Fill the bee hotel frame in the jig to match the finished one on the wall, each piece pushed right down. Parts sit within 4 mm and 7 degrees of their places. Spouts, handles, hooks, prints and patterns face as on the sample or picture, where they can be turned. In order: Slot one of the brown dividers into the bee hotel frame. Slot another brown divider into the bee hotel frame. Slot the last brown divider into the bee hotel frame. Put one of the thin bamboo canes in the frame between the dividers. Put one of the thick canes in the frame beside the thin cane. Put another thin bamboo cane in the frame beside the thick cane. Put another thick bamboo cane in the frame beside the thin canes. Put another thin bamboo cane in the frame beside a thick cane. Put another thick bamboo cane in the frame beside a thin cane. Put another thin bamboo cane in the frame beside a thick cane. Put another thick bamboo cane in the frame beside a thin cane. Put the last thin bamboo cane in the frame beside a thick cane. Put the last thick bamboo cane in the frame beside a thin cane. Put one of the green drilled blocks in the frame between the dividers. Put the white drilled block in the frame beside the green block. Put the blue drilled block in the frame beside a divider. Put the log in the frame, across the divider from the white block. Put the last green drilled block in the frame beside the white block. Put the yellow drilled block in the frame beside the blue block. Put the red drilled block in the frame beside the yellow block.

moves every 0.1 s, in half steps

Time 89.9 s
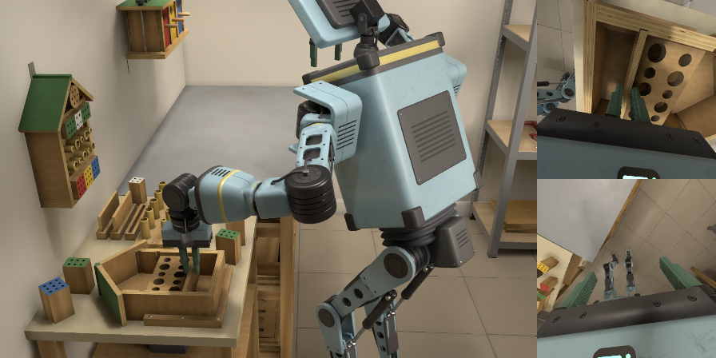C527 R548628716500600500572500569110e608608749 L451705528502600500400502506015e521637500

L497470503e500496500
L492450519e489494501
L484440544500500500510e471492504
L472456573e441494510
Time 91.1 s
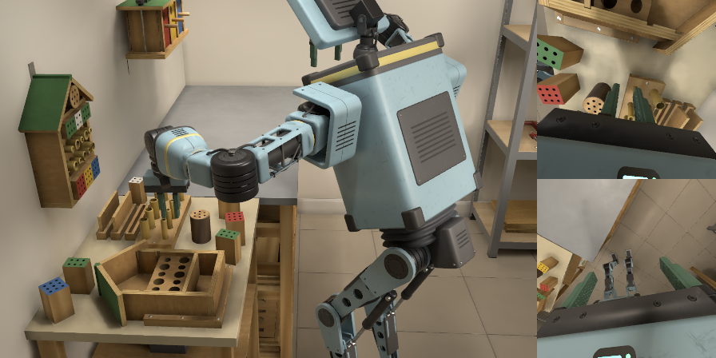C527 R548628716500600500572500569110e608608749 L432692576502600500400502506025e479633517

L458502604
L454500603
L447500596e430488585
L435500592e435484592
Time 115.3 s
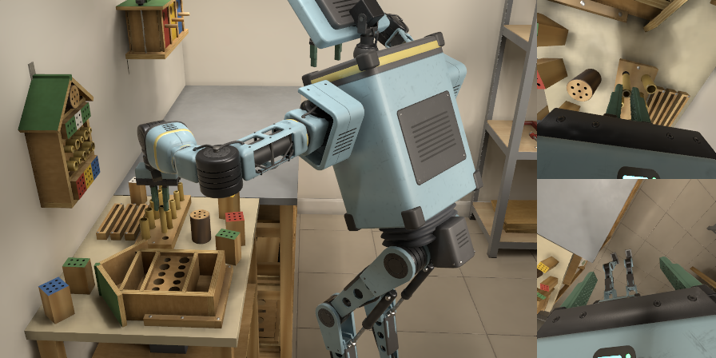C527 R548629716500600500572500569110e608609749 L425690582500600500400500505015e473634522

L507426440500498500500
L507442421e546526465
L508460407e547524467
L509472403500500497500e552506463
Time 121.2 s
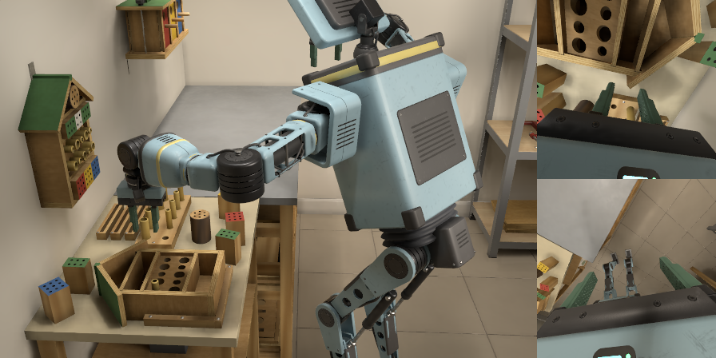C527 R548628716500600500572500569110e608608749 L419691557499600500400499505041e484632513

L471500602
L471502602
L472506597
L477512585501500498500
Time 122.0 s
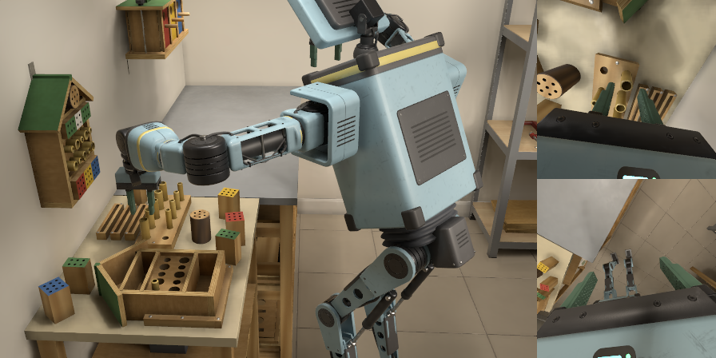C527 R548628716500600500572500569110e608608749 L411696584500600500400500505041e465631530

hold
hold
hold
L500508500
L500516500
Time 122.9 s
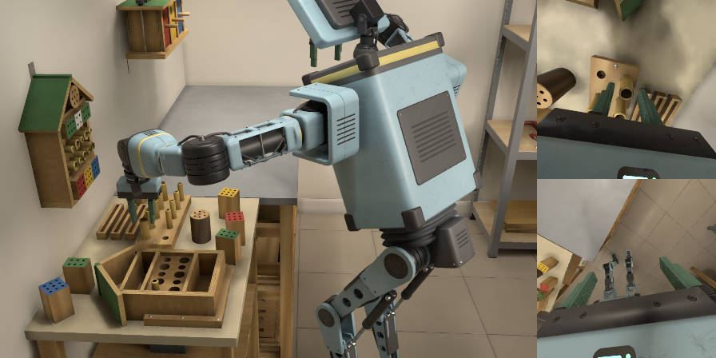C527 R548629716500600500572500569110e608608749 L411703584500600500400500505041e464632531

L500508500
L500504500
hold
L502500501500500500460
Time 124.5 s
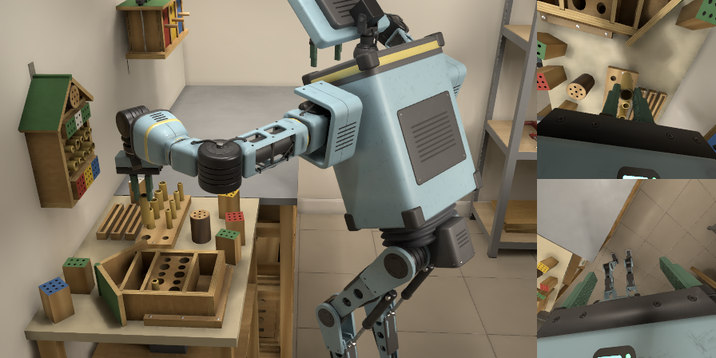C527 R548628716500600500572500569110e608608749 L417678571500600501400500506023e473631522

L541470403e569512444
L542480402e571516448
L542488402
L545496399501498498500e582496454
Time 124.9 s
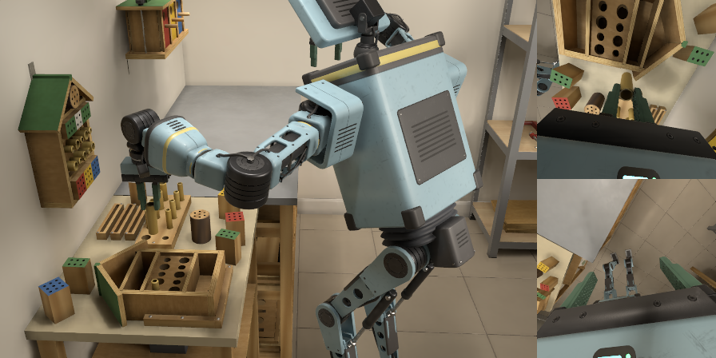C527 R548629716500600500572500569110e608608749 L426674550500600501400500506023e488634510

L544500396e583474458
L543498397500500500500e584474464
L542498402e576490473
L543502400e571502479
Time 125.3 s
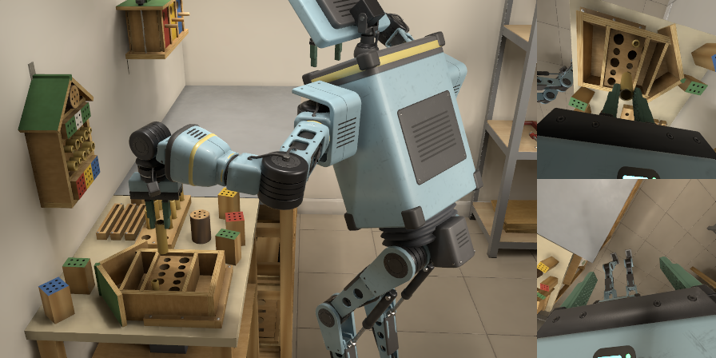C527 R548628716500600500572500569110e608608749 L435674530500600502400500505023e506630503

L541510403e567506483
L536520415e557506488
L524528444e534508495
L511528475
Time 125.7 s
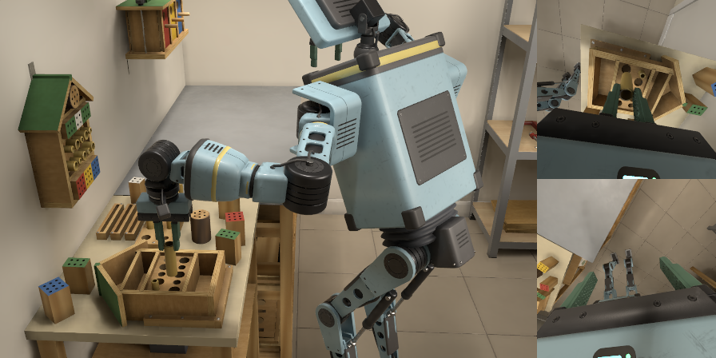C527 R548629716500600500572500569110e608608749 L443678513500600502400500505023e518632500

L501520493
L500510497500500500500
L500502500
hold
hold
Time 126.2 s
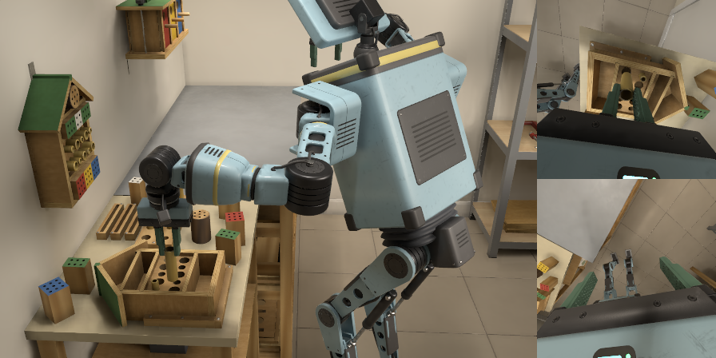C527 R548629716500600500572500569110e608608749 L443681512500600502400500505023e519633500

hold
hold
L500510500
L501524498
L501534498498500499500
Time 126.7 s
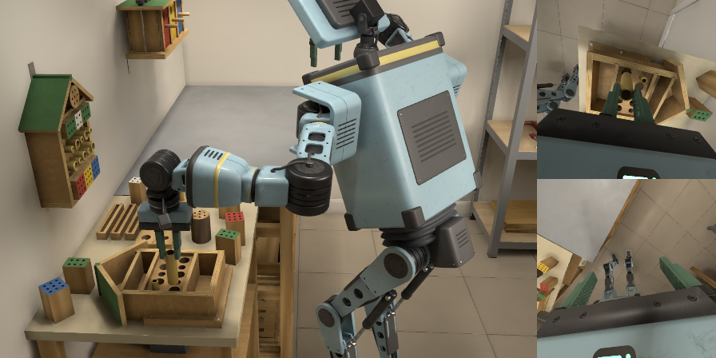C527 R548629716500600500572500569110e608608749 L443684512500600501400500505023e519633500

L501536498
L498530499e496514502
L498522499
L500512500
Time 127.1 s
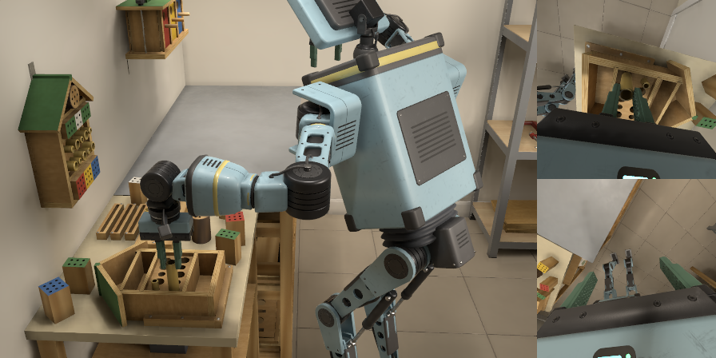C527 R548629716500600500572500569110e608609749 L443690512501600501400500505023e519635500

hold
hold
L500516500
L500532500
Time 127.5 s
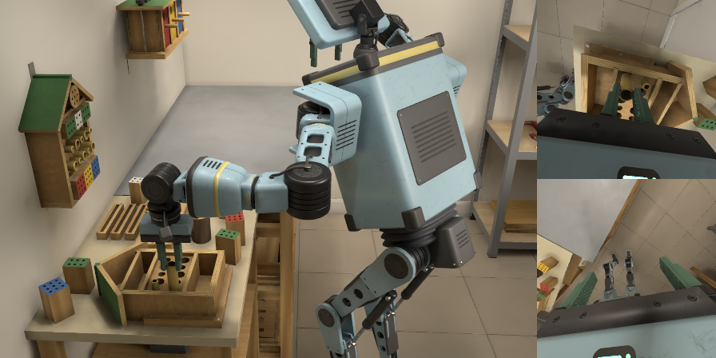C527 R548629716500600500572500569110e608609749 L443692512500600501400500505023e519635500

L500552500
L500564500e496518502
L500556500e496518502
L500538500e496514502
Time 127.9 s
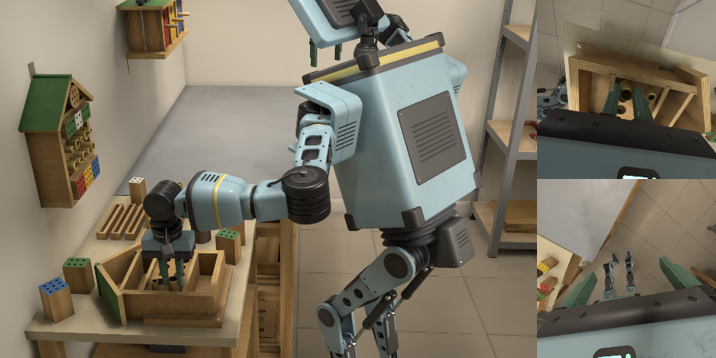C527 R548628716500600500572500569110e608608749 L443702512500600501400500505023e518638500

L500520500
L500510500
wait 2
L500504500
L500502500500500500510
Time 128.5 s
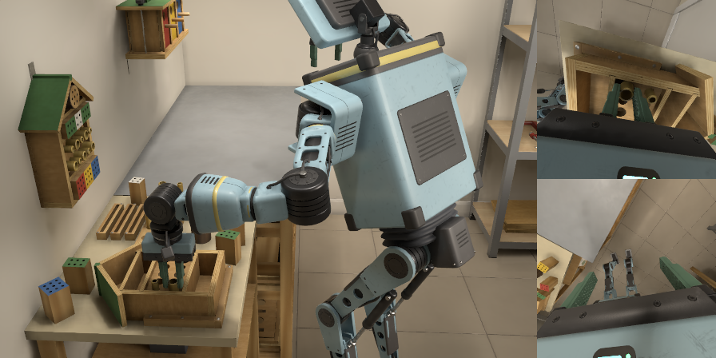C527 R548629716500600500572500569110e608608749 L443703512500600501400500505023e518639501

L500502500500500500507
hold
hold
L500496500
L500486500
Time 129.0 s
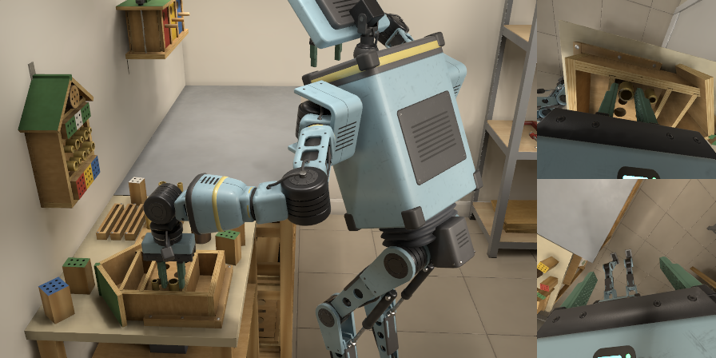C527 R548628716500600500572500569110e608608749 L443703512500600501400500505030e518638501

L499472504
L496456523
L491448548e486490501
L486462575e469496505
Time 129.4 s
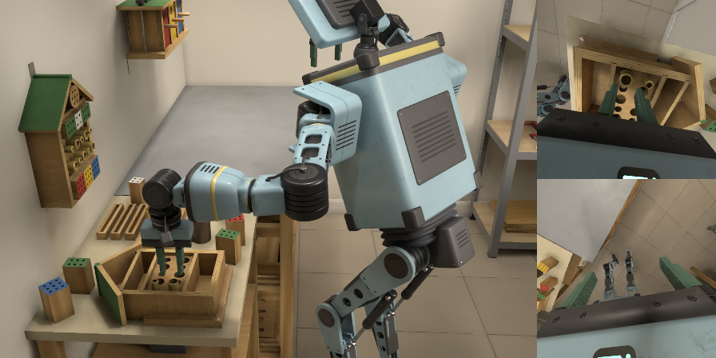C527 R548628716500600500572500569110e608608749 L442695517500600501400500505030e517636501

L479482595500500500503e453496509
L480494604e444496513
L478498605e438502518
L481500605e435498521
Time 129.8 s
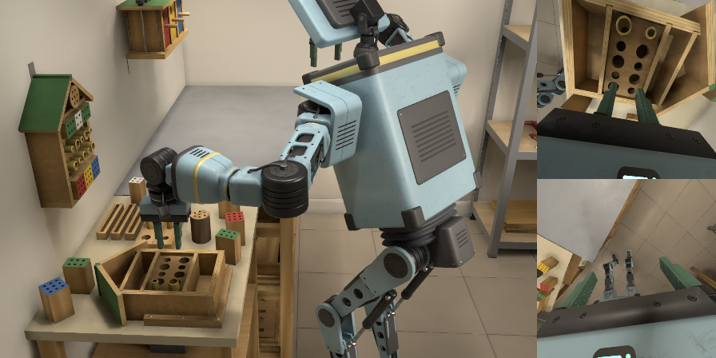C527 R548629716500600500572500569110e608608749 L438692538500600500400500505033e506636503

L480500607e431498525
L480498604e430498530
L478500605
L480498607
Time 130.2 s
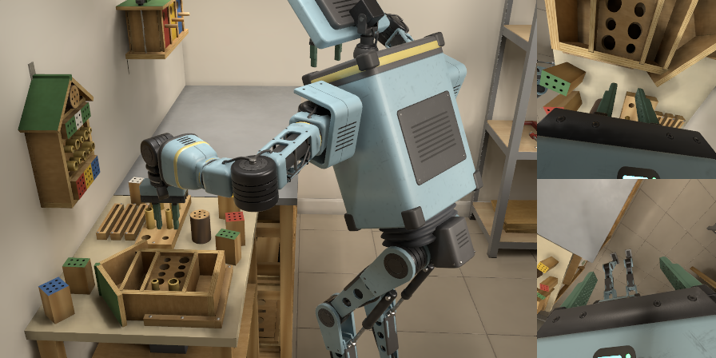C527 R548629716500600500572500569110e608608749 L433692561501600500400501505033e490635510

L481500605
L481500605
L480502604
L481506599
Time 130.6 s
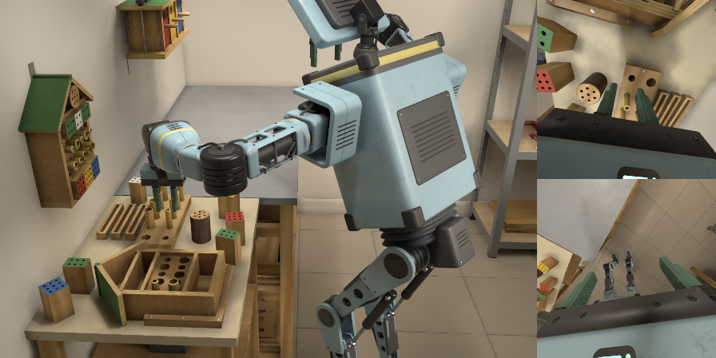C527 R548628716500600500572500569110e608608749 L429691581501600500400501505033e473632521

L483514591500500503500
L489520559
L494522529
L498516509
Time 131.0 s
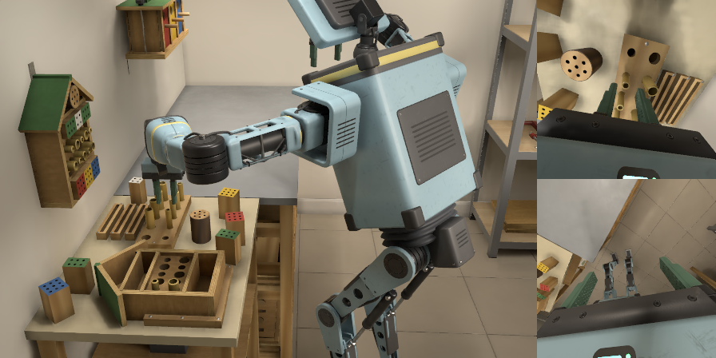C527 R547629716500600500572500569110e608608749 L426695597500600500400500505033e464631531

L500508503
hold
L500502500
hold
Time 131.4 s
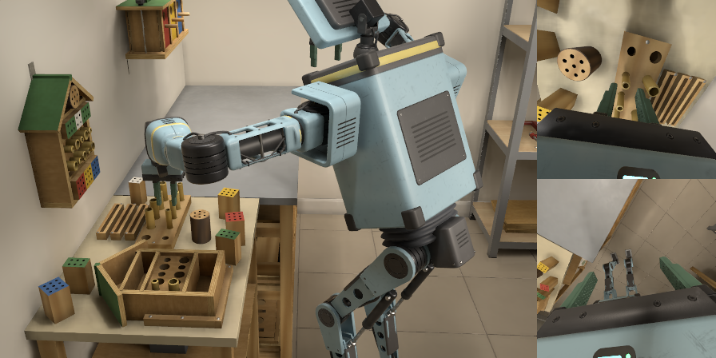C527 R548629716500600500572500569110e608608749 L426696598500600500400500505033e464631532

hold
hold
L501506498
L501514498
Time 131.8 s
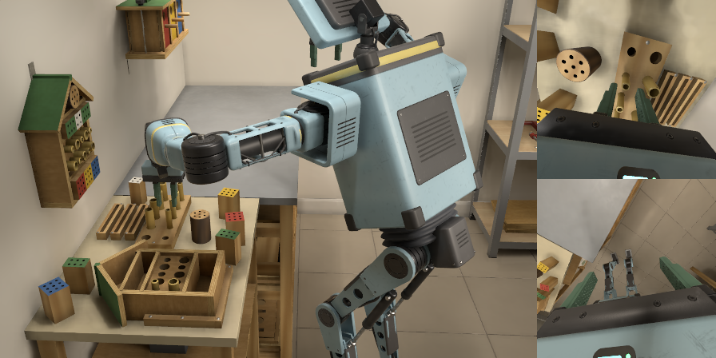C527 R548629716500600500572500569110e608608749 L426697597500600500400500505033e464631532

L501524498
L502528501
L503524500
L500516500
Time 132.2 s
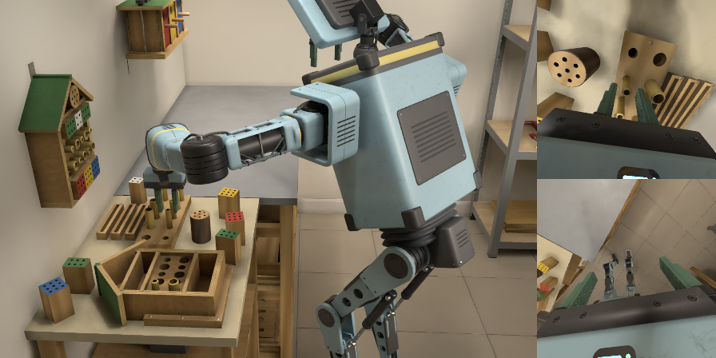C527 R548629716500600500572500569110e608608749 L426702598500600500400500505033e463632532

hold
L500502500
L500500500500500500467
hold
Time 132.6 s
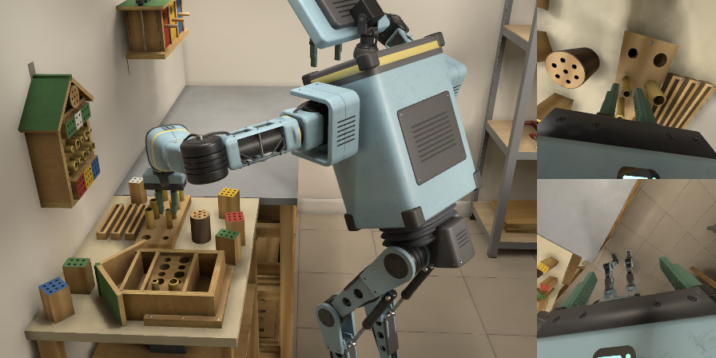C527 R548629716500600500572500569110e608608749 L426703597500600500400500505020e463632532

hold
hold
L500498500
L500486500
